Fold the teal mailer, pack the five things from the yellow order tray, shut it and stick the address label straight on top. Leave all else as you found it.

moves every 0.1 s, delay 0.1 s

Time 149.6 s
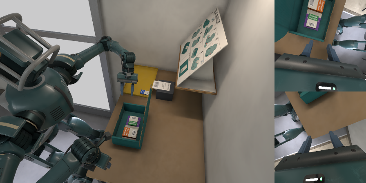C546 R464678319508598519591500460060e407632255 L487675418496590457401500511047e447641502

L517496560501462501500
L522499552501461500500
L524503542501460500500
L525509529501460500500
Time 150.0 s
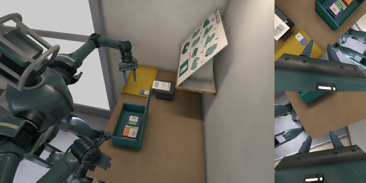C546 R464678319508598519591500460060e407632255 L493673443517590461409500460047e429642513

L524517519501460500500
L522528509501460500500e506501497
L519538502501463500500e512501495
L513550498500475499500e512504495
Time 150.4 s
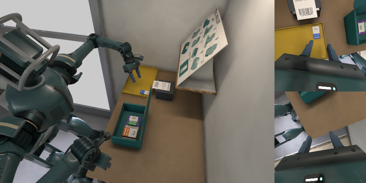C546 R464678319508598519591500460060e407632255 L503680452535591477446499416047e428643513

L506556496500488499500
L502538497500496500500
L500515498
hold
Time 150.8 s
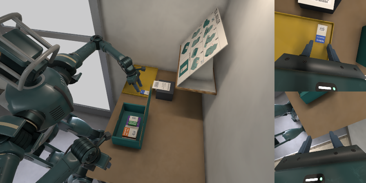C546 R464678319508598519591500460060e407632255 L507700451540591486468500405047e432645512

hold
hold
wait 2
L508500499
L515501497500499500500
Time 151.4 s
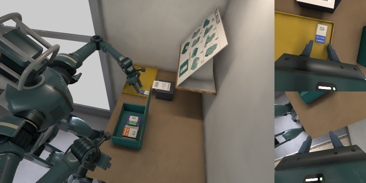C546 R464678319508598519591500460060e407632255 L507700451540591486468500405047e432645512

L519502495
L518502496500499500500
L514504497500499499500
L509508498
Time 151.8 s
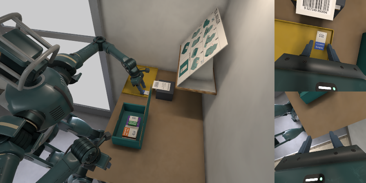C546 R464678319508598519591500460060e407632255 L514701449540591487469500405047e438646509

L505511499
L503511499
L501507499
L500503500500500500491
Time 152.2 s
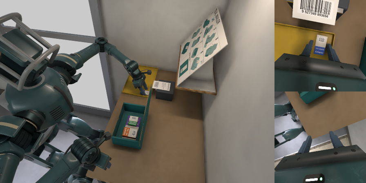C546 R464678319508598519591500460060e407632255 L517705449541590487470500405047e440647507

L499502500
L499502499500500501491
L499502499500500501491
hold
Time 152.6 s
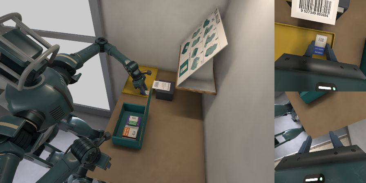C546 R464678319508598519591500460060e407632255 L517705448540591487470500405035e440647507

hold
L500502499500500500491
hold
hold
L499502500
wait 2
L500496500
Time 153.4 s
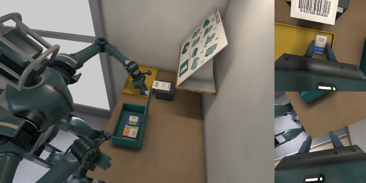C546 R464678319508598519591500460060e407632255 L517705448541590487470500405034e440647507

L499488500
L499474501
L497463502500502500500
L492454503500510501500
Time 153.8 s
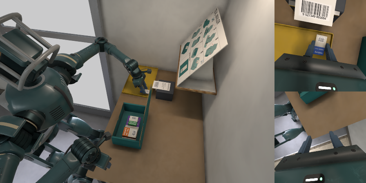C546 R464678319508598519591500460060e407632255 L516700448541590487470500405034e439646508

L486449503500519501500
L479455502500528500500
L472466498500535500500
L468477489499539501500
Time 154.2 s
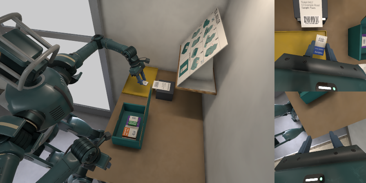C546 R464678319508598519591500460060e407632255 L510680450536591478447500415034e434643510

L465485479499540501500
L466494466500540500500e505496497
L467500454500539500500e518495491
L472503443500536501500e531494484
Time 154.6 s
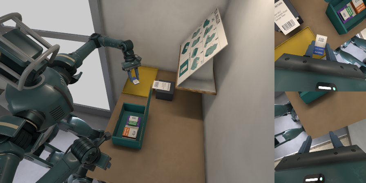C546 R464678319508598519591500460060e407632255 L495673439516591461407501464034e434641510

L478505438499533501500
L485506436499530500500
L490507436499526500500
L496507436500517500500
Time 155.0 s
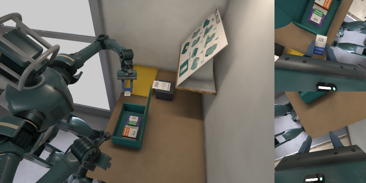C546 R464678319508598519591500460060e407632255 L487675416498591458400500505034e448640502

L502507436500507500500
L507507436e536495451
L510508436
L514508437
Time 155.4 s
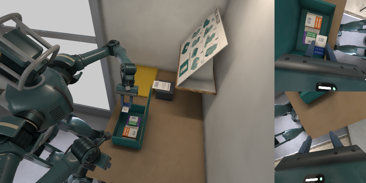C546 R464678319508598519591500460060e407632255 L486678389490591459402499521034e466639482

L515508442
L511505463
hold
hold
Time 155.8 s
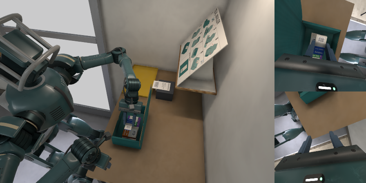C546 R464678318508598519591500460060e407632255 L491681366491591459402499521034e475639461

hold
L501500500
L501500500500500500500
hold
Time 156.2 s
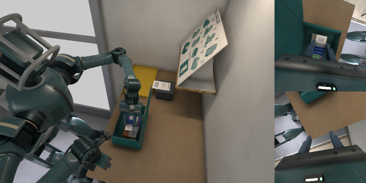C546 R464678319508598519591500460060e407632255 L491681366491591459402500521034e475639461

hold
L500515500
L500530500
L500536500
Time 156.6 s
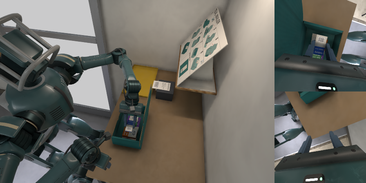C546 R464678319508598519591500460060e407632255 L491687366491591459402500521034e475642461

L501530500
L500522500
L500514500500500500515
L500507500
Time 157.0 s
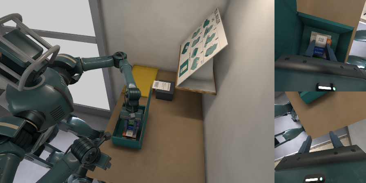C546 R464678319508598519591500460060e407632255 L492696366491591459402500521035e475647461

hold
hold
L500500500
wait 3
L500489500
L499479501
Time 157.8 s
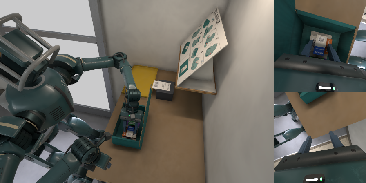C546 R464678319508598519591500460060e407632255 L492697366491591459402500521049e475647461

L495473507
L490474515
L487473521e492484522
L487475521
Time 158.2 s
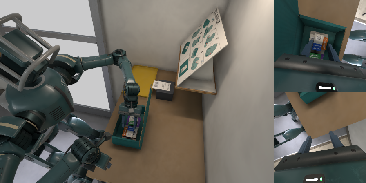C546 R464678319508598519591500460060e407632255 L489688369491591459402500521049e474643465

L491484513
hold
hold
L500500500
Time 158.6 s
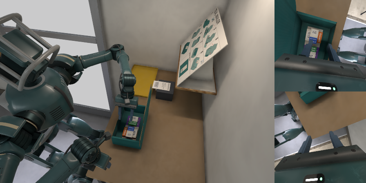C546 R464678319508598519591500460060e407632255 L486681375491591459402500521049e472639470

hold
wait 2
R500498500 L501498500
R500493500e500492500 L500493500e500493500
R500485500e500483500 L500485500e500484501
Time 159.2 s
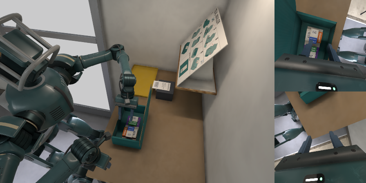C546 R464678319508598519591500460060e407632255 L486681375491591459402500521049e472639471

R500478500e500477500 L500478500e500477501
R500473500e500476500 L500474500e500475500
R500472500e500476500 L500472500e500476500
R500474500e500476500 L500474500e500476500
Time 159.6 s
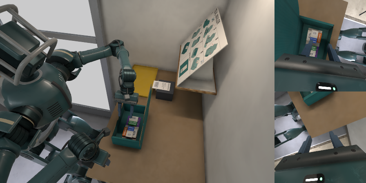C546 R464669319508598519591500460060e407624255 L486672375491591459402500521049e472630471

R500477500e500477500 L500477500e500477500
R500478500e500477500 L500478500e500477500
R500477500e500477500 L500477500e500477500
R500478501e500477500 L500478500e500478500
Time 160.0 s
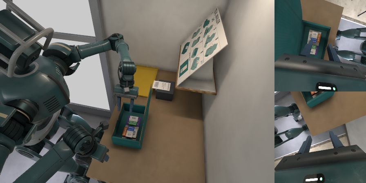C546 R464658319508598519591500460060e407614255 L486662375491591459402500521049e472620470

R500483500e500480500 L500483500e500481501
R500491500e500487500 L500491500e500487501
hold
hold
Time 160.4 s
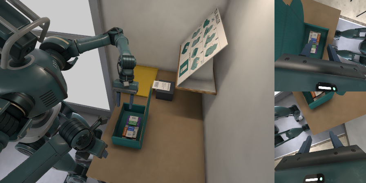C546 R464651319508598519591500460060e407605255 L486654375491591459402500521049e472612471

hold
R500499500
hold
B495502498
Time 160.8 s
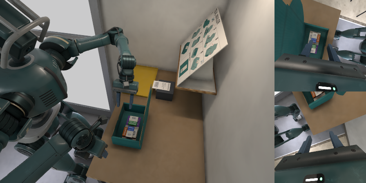C546 R464651319508598519591500460060e407606255 L486654375491591459402500521049e472612471

B483508493
B469515488
B459520484
B457521483
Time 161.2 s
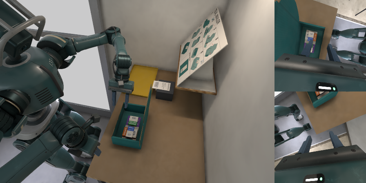C546 R451651323509598519590500457060e393606261 L475654379490591459403500524049e464612475

B464518486
B478511491
hold
hold
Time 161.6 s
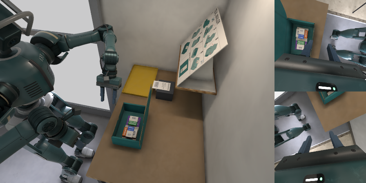C546 R439651328510598518589500454060e379606267 L465654383489591459404500527049e457612479

hold
hold
hold
hold
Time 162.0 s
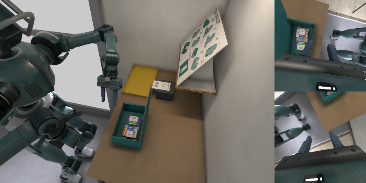C546 R440651327509598518589500454060e380606267 L466654383489591459404500527049e458612479

hold
R524499502500498497490 L509497519500484512500
R548499504501497494500 L518494537499468523500
R560500507502496494500 L524494544499461530500
R560500506503496494500 L523494539499461531500
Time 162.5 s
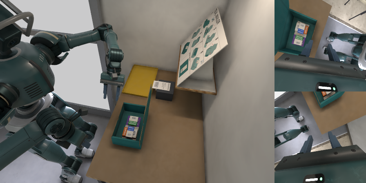C546 R453651329514597520590496457050e390605270 L471653392482587454402479498049e453615489

R559501505505496495500e535499518 L523492533500462532500
R558502505506497497500 L523492530500464533500
R558502506507497500500 L524493527500466535500
R557503506509498501500 L525493522500467535500
